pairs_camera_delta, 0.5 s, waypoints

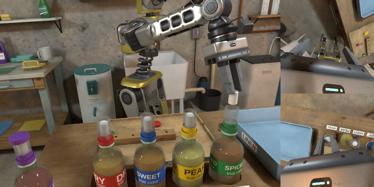R 241 -14 548, 24 97 3, -88 23 -42, 21. L 408 -369 1099, 5 92 38, -57 34 -74, 110. Base. Camera 529, -5 -92 -38

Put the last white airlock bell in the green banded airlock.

R: position x=+2 y=+29 z=+12 grip=-7 | L: position x=+0 y=+0 z=+0 | base forward=-1 left=+0 turn_left=+0.0
